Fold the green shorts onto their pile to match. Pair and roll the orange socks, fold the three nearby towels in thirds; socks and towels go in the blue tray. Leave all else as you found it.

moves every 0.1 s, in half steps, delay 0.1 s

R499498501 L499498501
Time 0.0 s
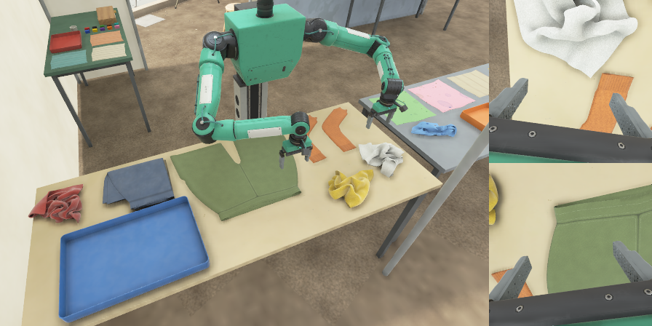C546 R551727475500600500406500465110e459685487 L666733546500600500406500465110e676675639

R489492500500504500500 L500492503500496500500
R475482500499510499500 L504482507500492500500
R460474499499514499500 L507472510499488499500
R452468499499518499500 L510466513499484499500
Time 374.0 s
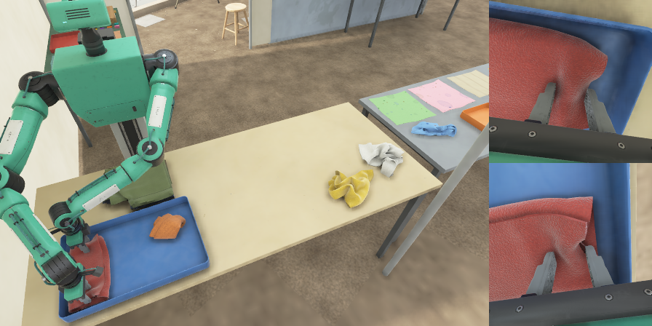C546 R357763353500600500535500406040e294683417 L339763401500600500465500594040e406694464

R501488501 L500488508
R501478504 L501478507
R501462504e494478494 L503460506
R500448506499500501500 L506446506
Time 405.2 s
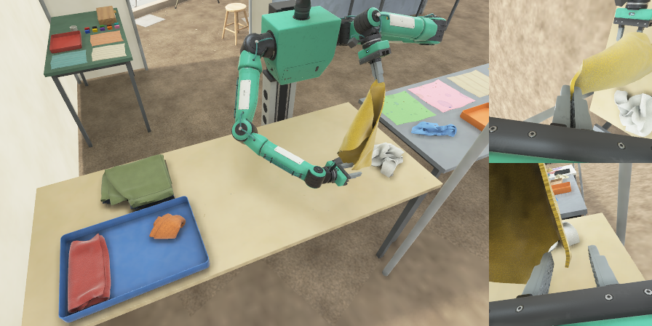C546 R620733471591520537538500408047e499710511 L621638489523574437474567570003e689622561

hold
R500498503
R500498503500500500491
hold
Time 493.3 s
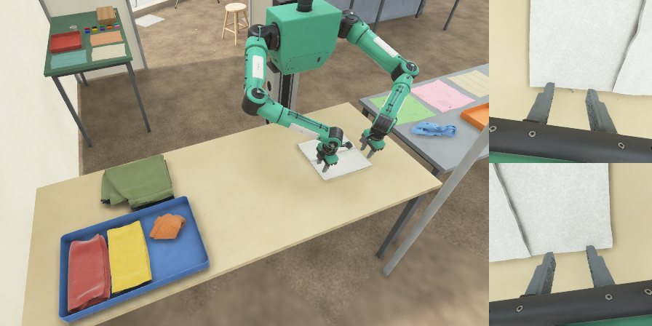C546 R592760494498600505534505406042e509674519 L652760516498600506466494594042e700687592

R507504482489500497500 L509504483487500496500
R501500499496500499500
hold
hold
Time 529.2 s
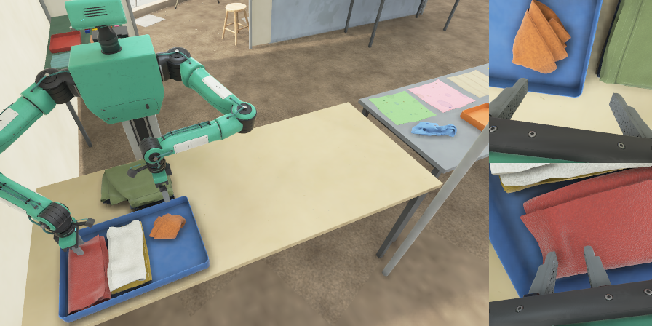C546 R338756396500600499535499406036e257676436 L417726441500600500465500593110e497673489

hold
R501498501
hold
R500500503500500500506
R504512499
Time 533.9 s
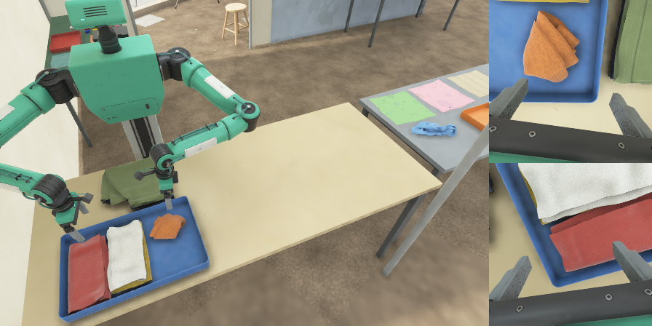C546 R356724403512599502517500401110e261668432 L423730431484599497482500598110e501677495

R558490555502524482500 L529520464497526523500e508510514
R558492555502524482500 L529518464497526523500e503512509
R557492553502526482500 L530516462497524523500
R556492552500526483500 L529518464500524523500
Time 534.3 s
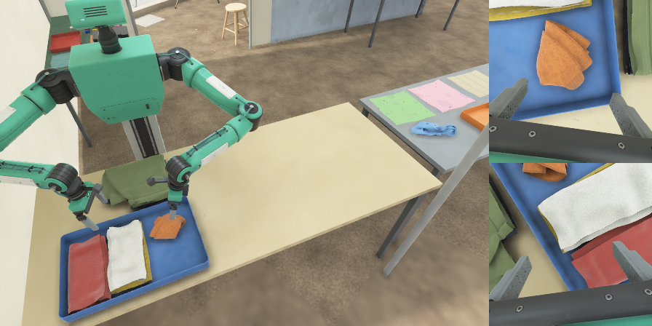C546 R369723414526597499498500400110e263671431 L430734423468595501502500600110e502680498

R553494549500522483500e519512493 L525516468500522520500
R549494545499520484500 L525514471500520517500
R540492539497520486500 L522512474501520516500
R535492533497516489500 L517510481501516513500
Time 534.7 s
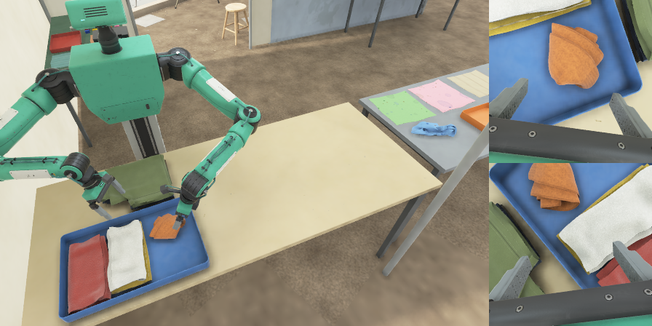C546 R380722423536593493482500402110e267674430 L435738416455589508518500598110e499684496

R528494526499512490500 L513508485501512510500
R515496516 L509504492500506506500
L501500499500502503500
L500498503
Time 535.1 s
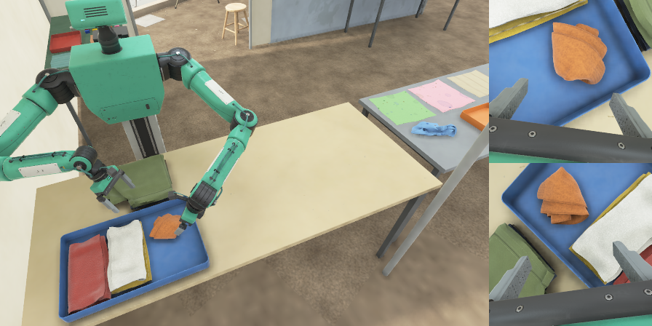C546 R384721427539591490476500403110e269676429 L437739413451587512523500597110e497685494

hold
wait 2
R499500501
R499502501
hold
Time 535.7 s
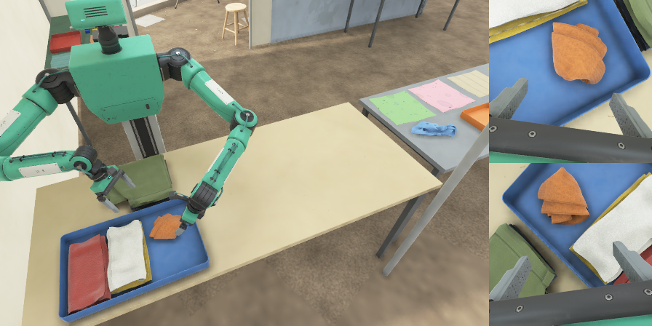C546 R383721427539591490476500403110e269676429 L437739413451586512523500597110e497685494

hold
hold
R496490501 L501486521500498497500
R489482503500500503500 L502472540499496496500
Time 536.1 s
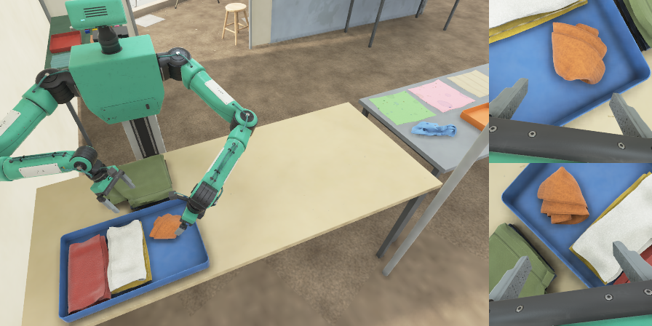C546 R383721426539591491476500403110e268676429 L437739415452587512523500597110e498685495

R484476504501498504500 L505460557499494496500
R482474504501496504500 L506452569500494494500e544472546
R479472504500496506500 L506446578499492493500
R476468504500496506500 L506442581499492493500
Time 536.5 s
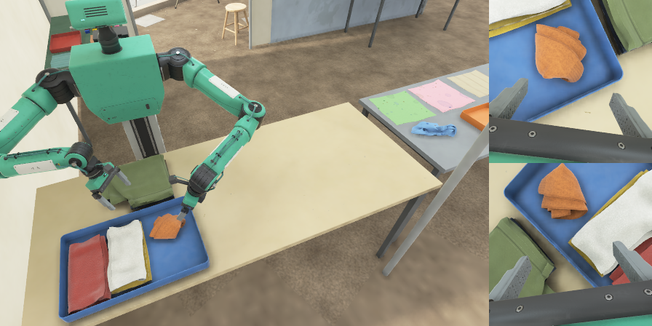C546 R379716427536593492479500402110e266672430 L439729429456589508518500598110e508679506

R476466504500496506500 L505442584500492494500
R477468502501496507500 L505442584502492493500
R477470502 L506446578500492492500
R480472502501498504500 L506448572500494494500
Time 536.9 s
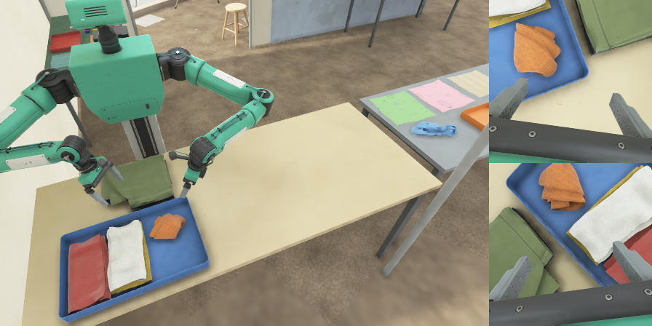C546 R374709427533594493481500402110e264668430 L440717446460592504511500599110e517673519

R483476503501498504500 L503458561501496496500
R486482503501498504500 L503468547501496496500
R491490503500498503500 L502480526
L500492508
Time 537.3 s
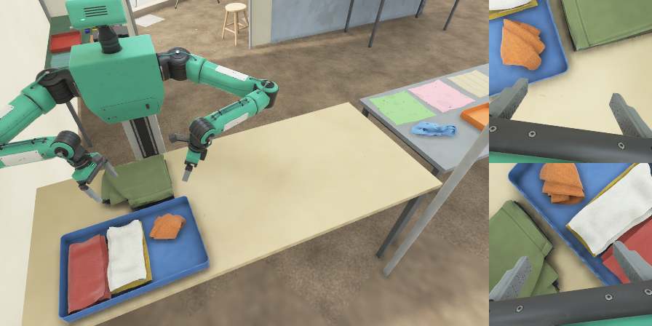C546 R371705428530595494483500401110e262666430 L441710456463593503508500600110e520670525

L499498501500500500500
hold
hold
L499498504
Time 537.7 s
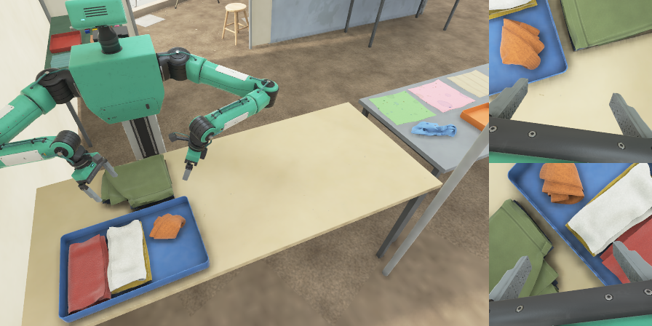C546 R371705428530595494483500401110e263666430 L441710456463593503508500600110e520670525

hold
hold
hold
hold
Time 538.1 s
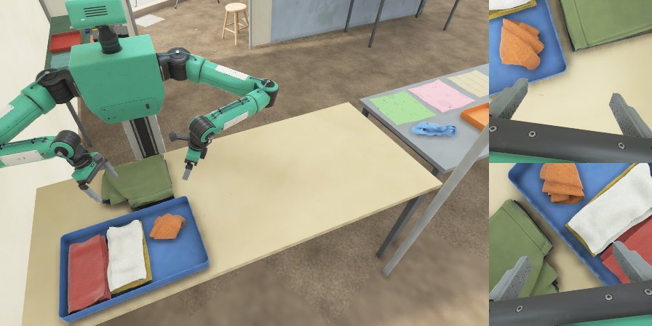C546 R371705428530595494483500401110e263666430 L441710456463593503508500600110e520670526

hold
hold
hold
hold
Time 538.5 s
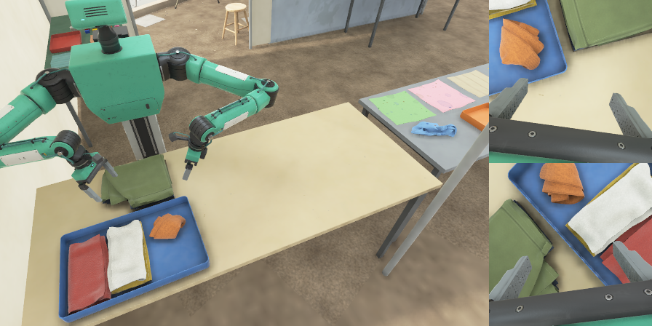C546 R371705428530595494483500401110e263666430 L441710456463593503508500600110e520670526

hold
hold
hold
hold
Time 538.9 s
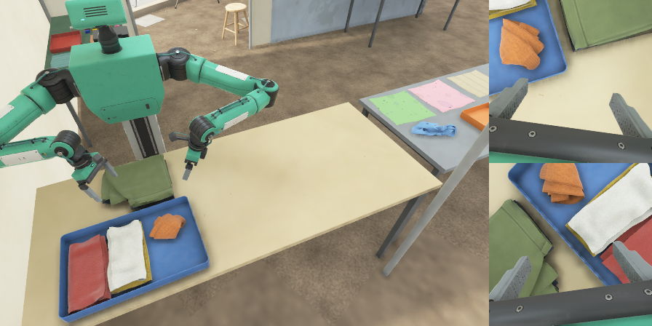C546 R371705428530595494483500401110e263666430 L441710456463593503508500600110e520670526

done
